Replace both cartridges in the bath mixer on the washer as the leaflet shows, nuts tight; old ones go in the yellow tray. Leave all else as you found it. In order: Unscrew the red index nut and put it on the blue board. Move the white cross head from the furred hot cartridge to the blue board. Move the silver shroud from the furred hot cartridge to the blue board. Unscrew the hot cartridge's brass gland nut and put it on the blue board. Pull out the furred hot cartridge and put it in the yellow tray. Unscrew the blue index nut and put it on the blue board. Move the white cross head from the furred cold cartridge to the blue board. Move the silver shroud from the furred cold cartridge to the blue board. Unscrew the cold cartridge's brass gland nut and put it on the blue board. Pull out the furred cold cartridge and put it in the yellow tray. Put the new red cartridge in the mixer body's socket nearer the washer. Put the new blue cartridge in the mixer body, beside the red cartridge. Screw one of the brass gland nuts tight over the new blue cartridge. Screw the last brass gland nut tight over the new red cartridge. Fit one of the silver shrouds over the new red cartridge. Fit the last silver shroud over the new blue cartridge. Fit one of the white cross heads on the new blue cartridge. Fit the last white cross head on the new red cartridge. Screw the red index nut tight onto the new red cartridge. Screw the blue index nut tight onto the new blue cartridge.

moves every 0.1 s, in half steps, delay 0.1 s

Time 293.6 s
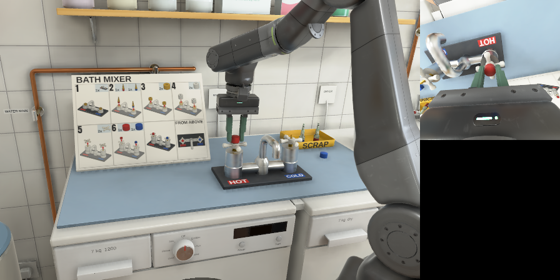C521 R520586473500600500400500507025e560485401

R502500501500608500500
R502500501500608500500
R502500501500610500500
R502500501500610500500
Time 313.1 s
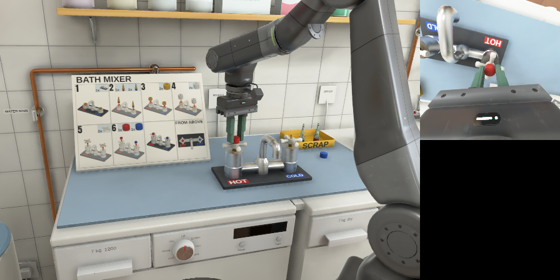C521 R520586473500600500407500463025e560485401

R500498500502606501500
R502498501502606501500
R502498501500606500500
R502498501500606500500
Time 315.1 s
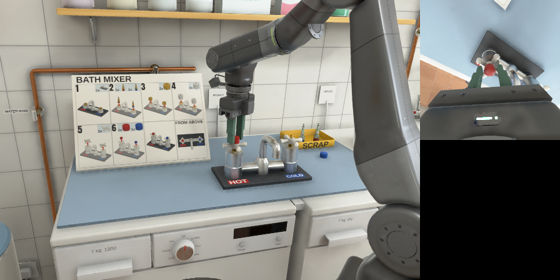C521 R520586474500600500561500579044e560485401

hold
R501484496
R501460496500498500500
R513448504500486500500
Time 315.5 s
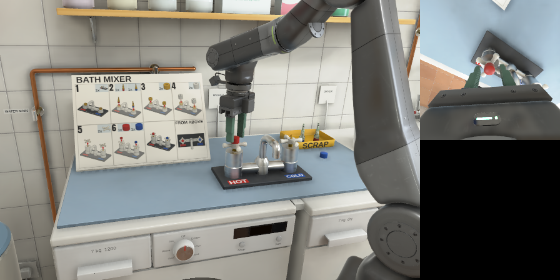C521 R520582473500600500561500579044e561484400

R539452517500466500500
R563466533500452500500
R582484542500444500500
R591498547500438500500
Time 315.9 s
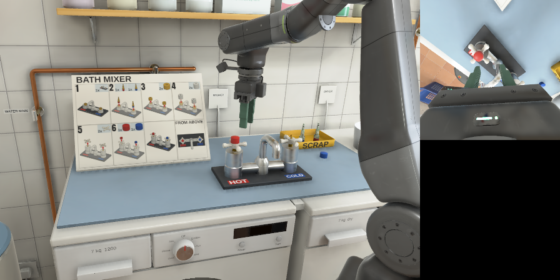C521 R533575480500600500531500595044e566483400

R592506547500434500500
R592512547501428498500
R592516547501424498500
R592520547501424498500
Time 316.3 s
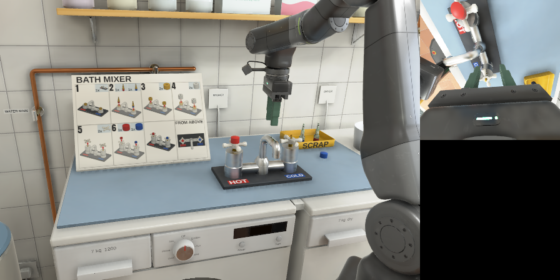C521 R553577491500600500477500597044e572484407

R591524547500422500500
R589528544500420500500
R589530544502420499500
R587532544502420499500
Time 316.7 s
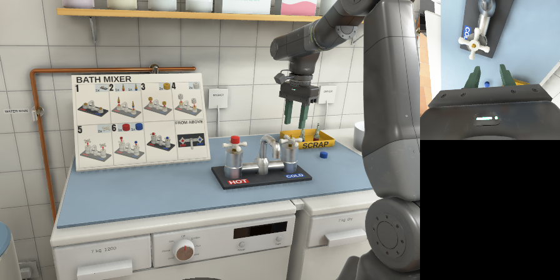C521 R573584502500600500426500567044e577488417

R585538543500422500500
R583544543500424500500
R582548542502428499500
R572552538502432499500
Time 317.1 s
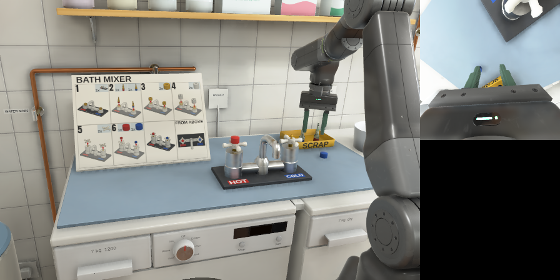C521 R592594512499600500401499515044e583495429

R560556530501436498500
R544554521501442498500
R524546511502448501500
R510530503502462501500
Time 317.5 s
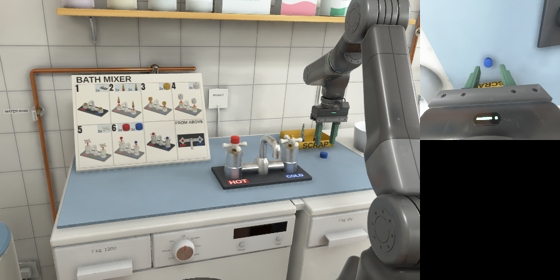C521 R602606518499600500404499471044e587502438

hold
R501500498501496498500
hold
hold
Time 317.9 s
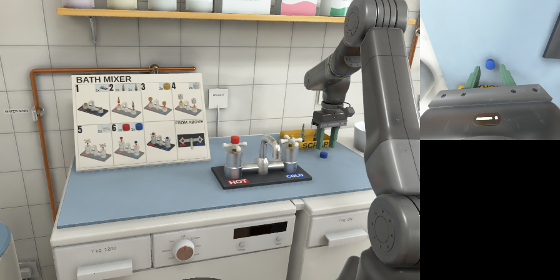C521 R602607518500600500407500463044e587502439

R499516498
R499532498
R499534498
R501526496
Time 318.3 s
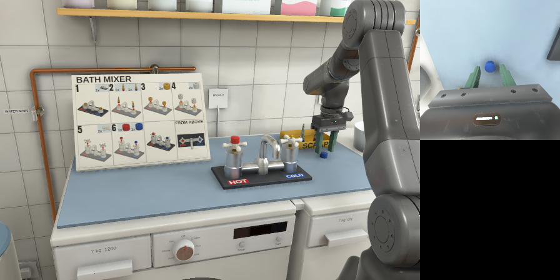C521 R602613518500600500407500463044e587504441

R501514496
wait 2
R499498498500500500460
R501498498500500500460
R501498498500500500460
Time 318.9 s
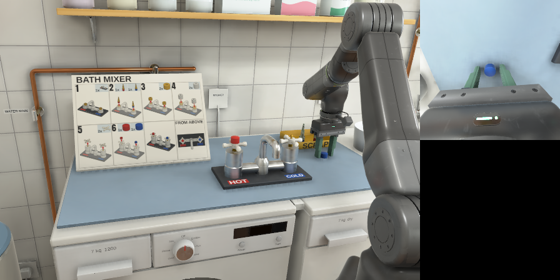C521 R602615518500600500407500463044e587505442

hold
R501498498502500501475
hold
hold
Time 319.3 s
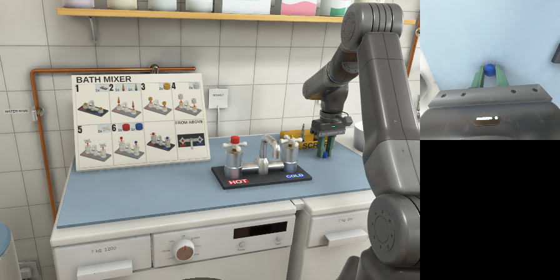C521 R602615518500600500407500463025e587505442

hold
hold
R499498498
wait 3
R497472497500494500500
R492442491500482500500
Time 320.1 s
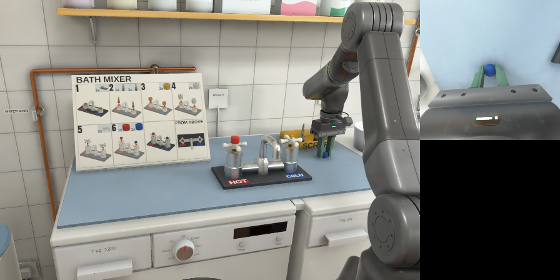C521 R602614518500600500407500463025e587504441

R474426474500464500500
R455424460500450500500
R444428450500438500500
R437436444498430499500
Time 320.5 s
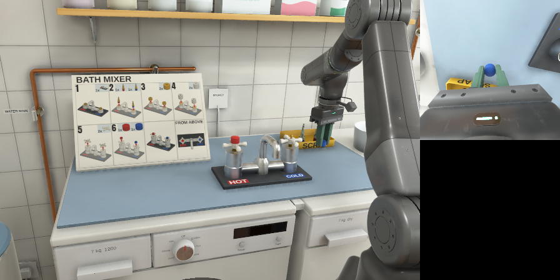C521 R595599512500600501423501436025e584494428

R433442443498426499500
R432448441500424500500
R430452438500424500500
R430456440500426500500
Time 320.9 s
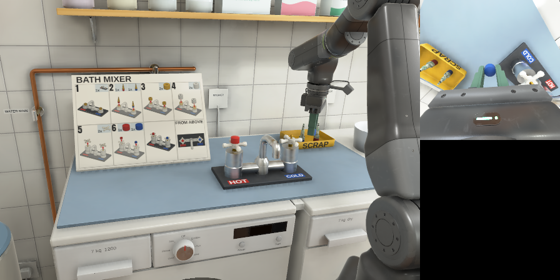C521 R580586499500600501471501404025e579486414

R433464443498430501500
R440476447498434501500
R455492460500440500500
R470504473500450500500
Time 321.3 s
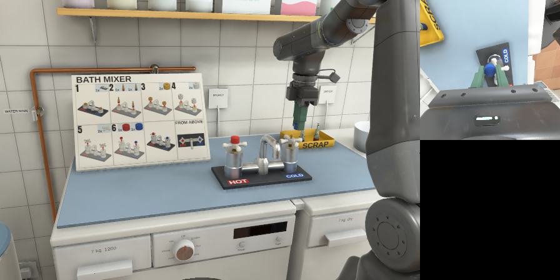C521 R566580488500600500523500403025e576482403

R485506485499472502500
hold
R501500498
R501500498500500500500
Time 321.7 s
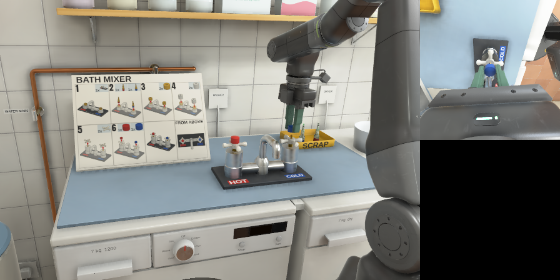C521 R563581485499600500540500408025e576482403

hold
R501500498
R501508498
R501516498
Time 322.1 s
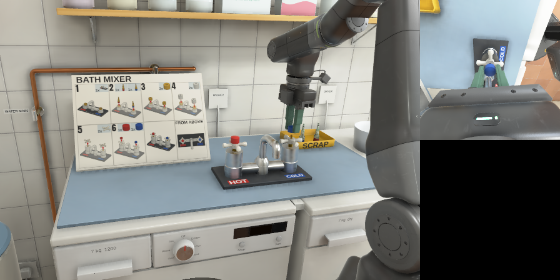C521 R563582485500600500540500409025e576482403

R501520498
R501520498
hold
R501502498
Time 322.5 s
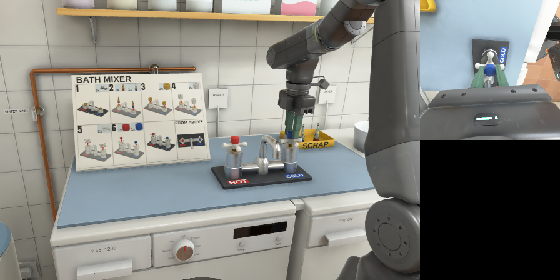C521 R563586485500600500540500409025e575483405

hold
hold
R500500500502546499500
R500500500501592498500
R500500500500606500500
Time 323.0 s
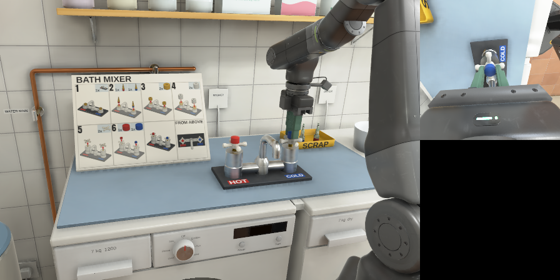C521 R563586485500600500507500400025e575483405

R500500500502608501500
R500500500502610501500
R500500500500610500500
R500500500500608500500
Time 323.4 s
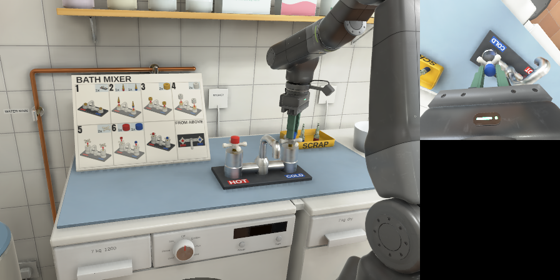C521 R563586485500600500431500428025e575483405

R500500500500608500500
R500500500500608500500
R500500500500608500500
R500500500500608500500
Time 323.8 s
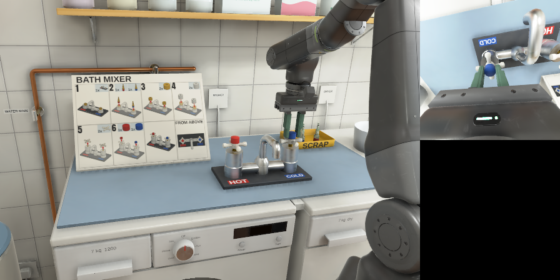C521 R563586485500600500400500502025e575483405

R500500500500608500500
R500500500500608500500
R500500500500608500500
R502500501500610500500
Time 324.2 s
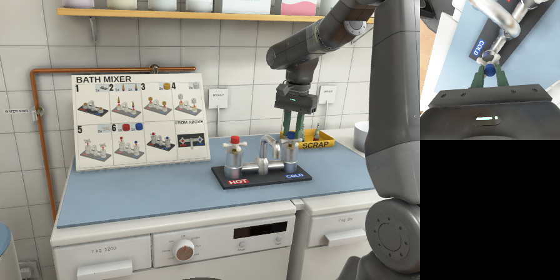C521 R563586485500600500434500575025e575483405

R502500501500610500500
R502500501500608500500
R502500501500608500500
R500500500500608500500
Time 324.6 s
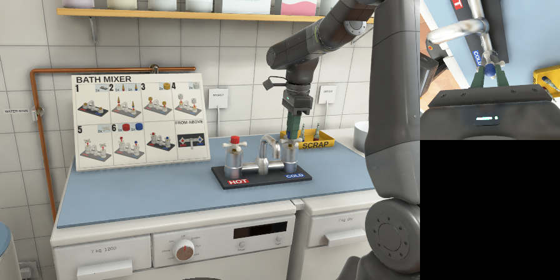C521 R563586485500600500512500599025e575483405

R501500498500608500500
R501500498500608500500
R501500498500600500500
R501500498500562500500
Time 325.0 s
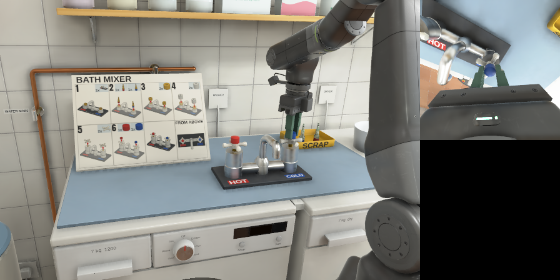C521 R563586485500600501580500560025e575483405

hold
hold
R501500498500500500500
hold
R501500498500500500511
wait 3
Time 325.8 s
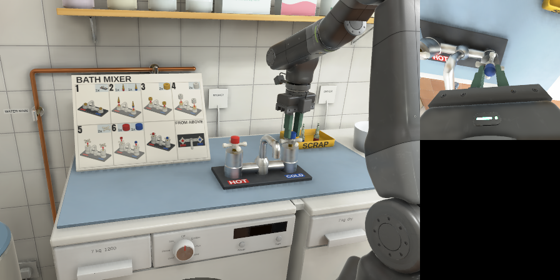C521 R563586485500600500585500553025e575483405

hold
R501498498
R501498498500492500500
R501498498500456500500
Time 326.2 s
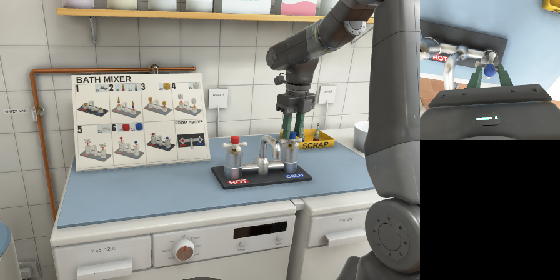C521 R563586485500600500584500555036e575483405

R501498498500416500500
R501498498500396500500
R499498498500394500500
R499498498500394500500
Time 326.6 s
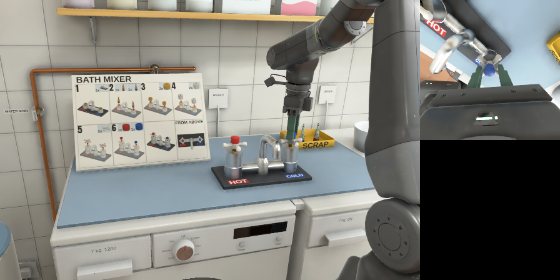C521 R563586485500600500526500596036e575483405

R501498498500394500500
R501500498500394500500
R501500498500394500500
R499498498500394500500
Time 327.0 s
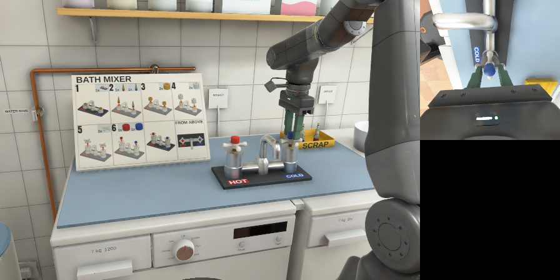C521 R563586485500600500448500585036e575483405

R499498498500394500500
R501498498500394500500
R501498498500394500500
R501498498500394500500
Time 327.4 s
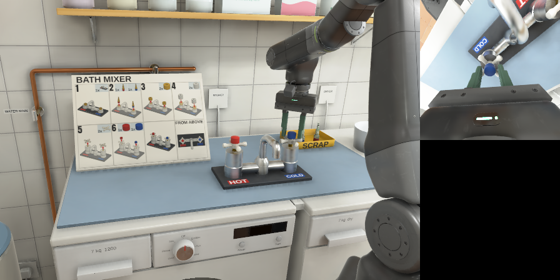C521 R563586485500600500402500520036e575483405

R501498498500394500500
R501500498500394500500
R499500498500394500500
R499498498500394500500
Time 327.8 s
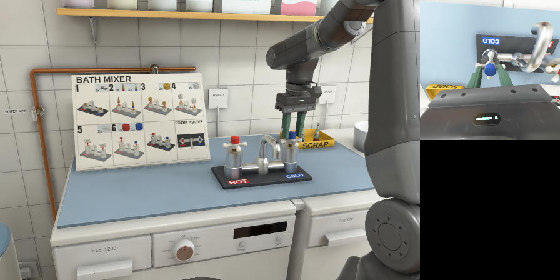C521 R563586485500600500418500442036e575483405

R501498498502394501500
R501498498502394501500
R501498496500394500500
R499498496500394500500
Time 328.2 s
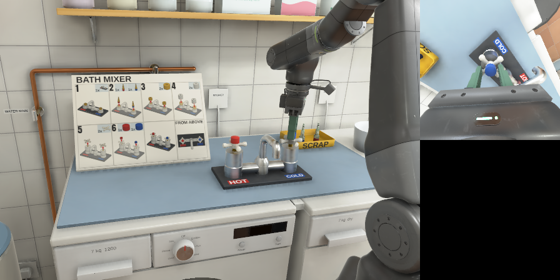C521 R563586485500600500486500401036e575483405

R501500498500394500500
R501500498501394498500
R501498498500394500500
R499498498500394500500
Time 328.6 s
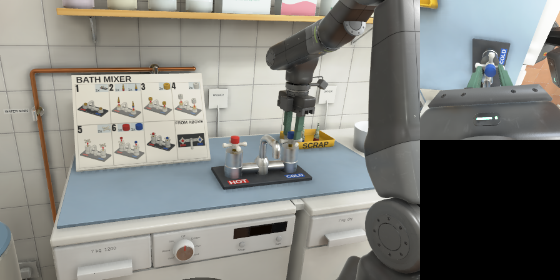C521 R563586485500600500563500422036e575483405

R501498498502402501500
R501498498502438501500
hold
R499500498500498500500
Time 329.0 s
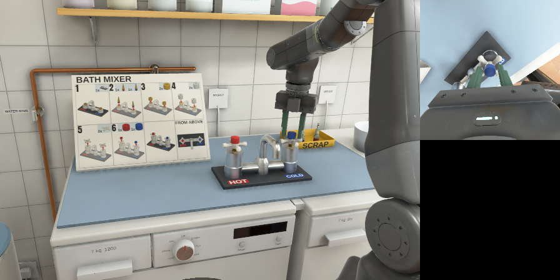C521 R563586485500600500592500460036e575483405

R499500498500500500464
hold
hold
R501498496
hold
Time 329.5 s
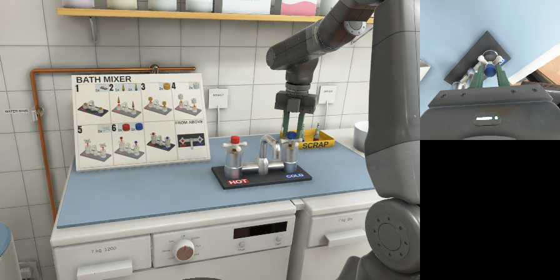C521 R563586485500600500592500460025e575483405

hold
R501498498500508500500
R501498498500546500500
R501498498500586500500
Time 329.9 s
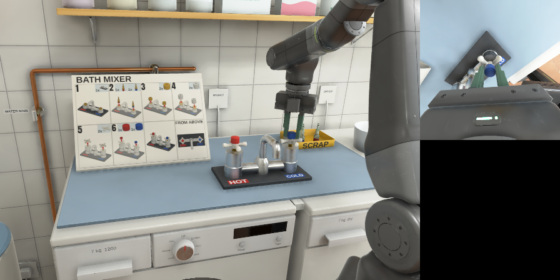C521 R563586485500600500584500447025e575483405

R499498498500602500500
R499498498500606500500
R499498498500606500500
R499498498500606500500
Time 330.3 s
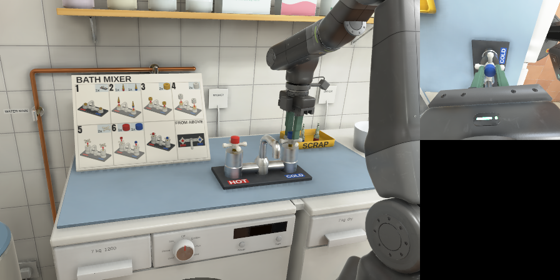C521 R564586485500600500520500402025e575483405

R498498499500606500500
R498498499500606500500
R498498499500606500500
R498498499502606501500
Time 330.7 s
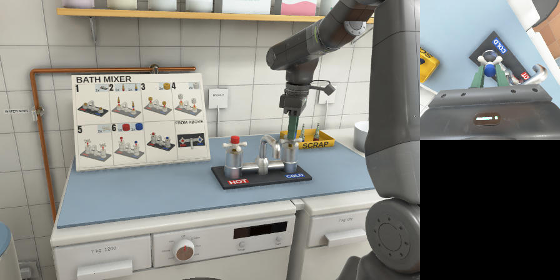C521 R564586485500600500443500418025e575483405

R500498500502606501500
R499498502500606500500
R499496502502606501500
R499496502502608501500
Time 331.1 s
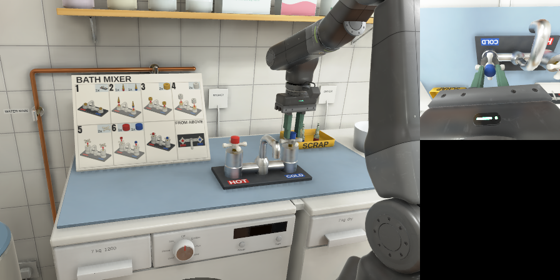C521 R563586485500600500401500486025e575483405

R499496502502608501500
R499496502502606501500
R502496501502606501500
R502496501500606500500
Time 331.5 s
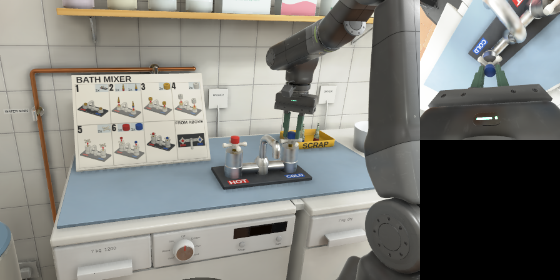C521 R563586485500600500422500563025e575483405

R502496501501606498500
R502496501501606498500
R502496501501606498500
R502496501501606498500
